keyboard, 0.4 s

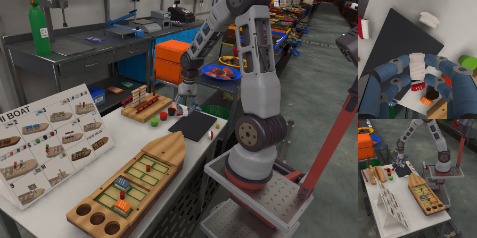R 87 566 1023, 0 100 1, -100 0 -10, 21, tips 18 -18 146, 18 18 147, -18 19 146, -18 -18 146. Base. Camera 1507, 5 52 85, 100 -10 0

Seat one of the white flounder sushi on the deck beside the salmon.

> a40 r13 s82 q8 x15
